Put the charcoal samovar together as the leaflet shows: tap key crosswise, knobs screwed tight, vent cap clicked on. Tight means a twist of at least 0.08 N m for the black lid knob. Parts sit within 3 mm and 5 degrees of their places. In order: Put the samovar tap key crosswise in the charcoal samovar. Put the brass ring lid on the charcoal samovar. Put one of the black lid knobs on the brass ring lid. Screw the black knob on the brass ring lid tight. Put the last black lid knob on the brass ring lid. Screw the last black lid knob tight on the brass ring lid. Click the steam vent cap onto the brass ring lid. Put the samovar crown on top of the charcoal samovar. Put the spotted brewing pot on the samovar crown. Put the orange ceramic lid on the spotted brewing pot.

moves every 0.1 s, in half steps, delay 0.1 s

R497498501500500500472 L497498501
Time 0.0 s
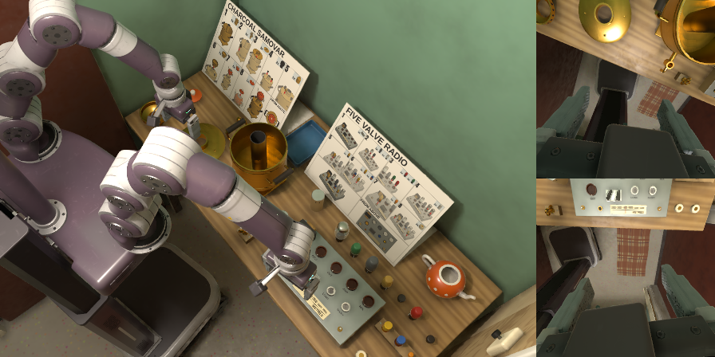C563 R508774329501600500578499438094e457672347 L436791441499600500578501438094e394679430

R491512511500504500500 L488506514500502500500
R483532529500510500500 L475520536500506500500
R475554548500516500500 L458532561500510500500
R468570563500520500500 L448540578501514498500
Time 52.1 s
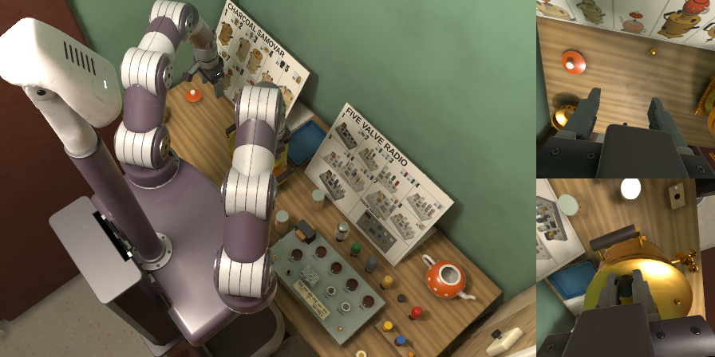C563 R498816432500600500413500451020e493703391 L450831505500600500562500422066e440716465

R501498496500508500500
R501498496500514500500
hold
R499498498500504500500
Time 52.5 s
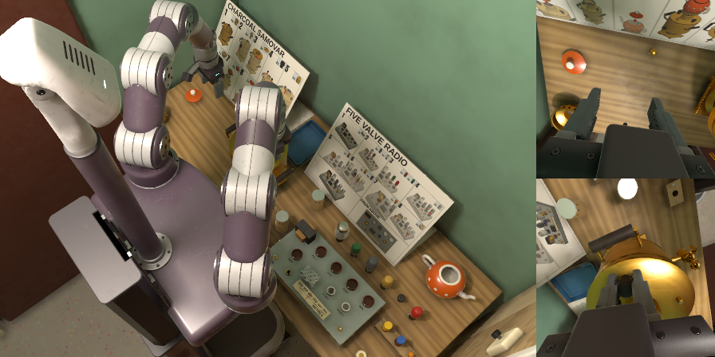C563 R498816432500600500410500457020e493703391 L450831505500600500562500422066e440716465

hold
hold
R501498496500508500500
R501498496500514500500
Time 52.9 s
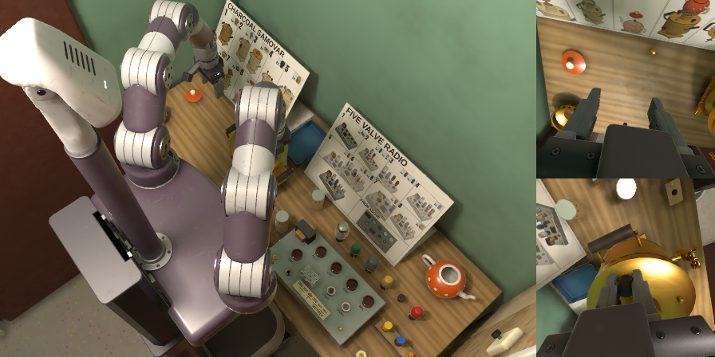C563 R498816432500600500409500459020e493703391 L450831505500600500562500422066e440716465

R499498498500512500500
hold
hold
hold
R501498496500506500500
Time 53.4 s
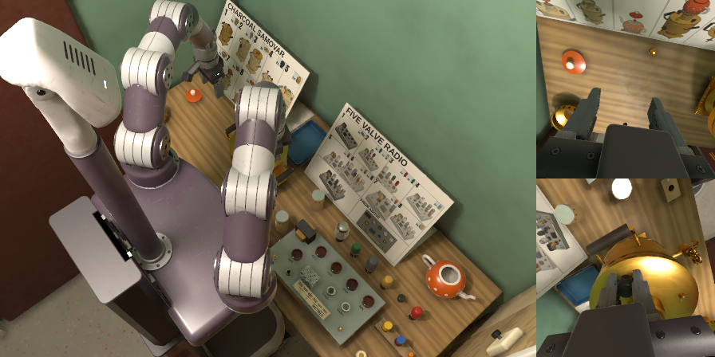C563 R497816432500600500407500464020e493703391 L450831505500600500562500422066e440716465

R501498496500514500500
hold
hold
hold
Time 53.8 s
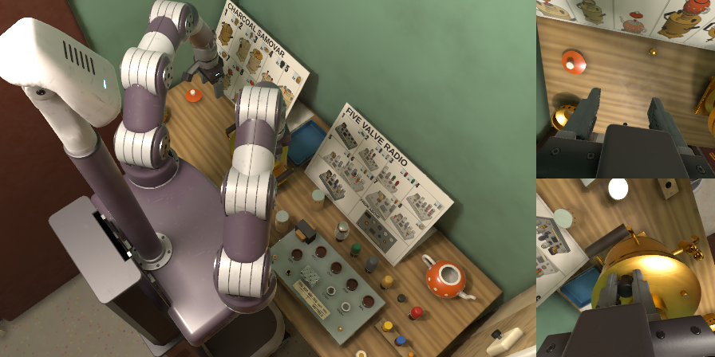C563 R498816432500600500405499470020e493703391 L450831505500600500562500422066e440716465

R499498498501508498500
R499498498501516498500
R499498498500512500500
hold
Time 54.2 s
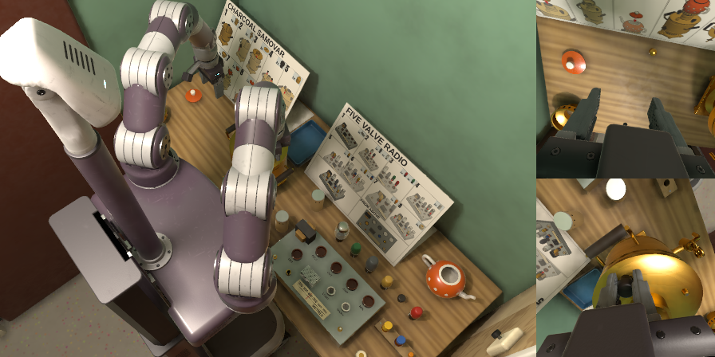C563 R497816432500600500403500476020e493703391 L450831505500600500562500422066e440716465

hold
R501498496500508500500
R501498496500514500500
R501498496500512500500
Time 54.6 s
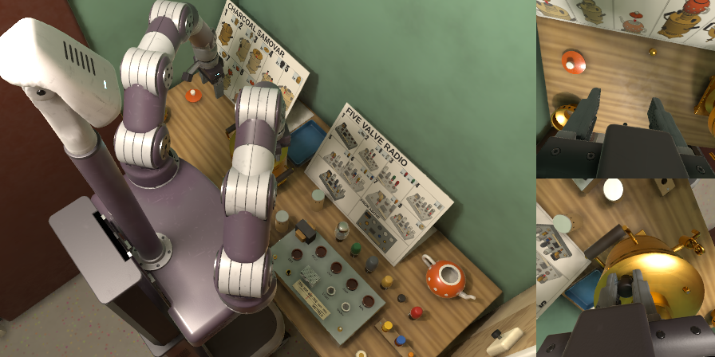C563 R498816432500600499402500480020e493703391 L450831505500600500562500422066e440716465

hold
hold
R499498498501508498500
R499498498501514498500
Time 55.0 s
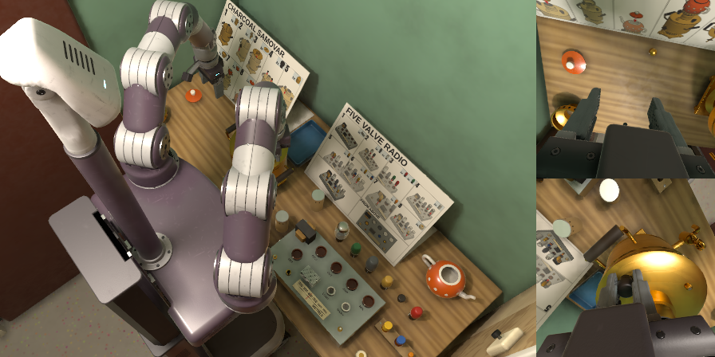C563 R498816432500600499401500484020e493703391 L450831505500600500562500422066e440716465

R501498498500510500500
R501498498500504500500
hold
hold
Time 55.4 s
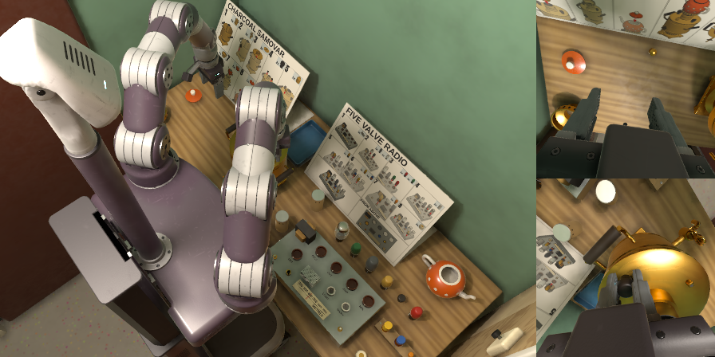C563 R498816432500600499400500491020e493703391 L450831505500600500562500422066e440716465

R499498496500500500514
R499498496500500500511
hold
hold
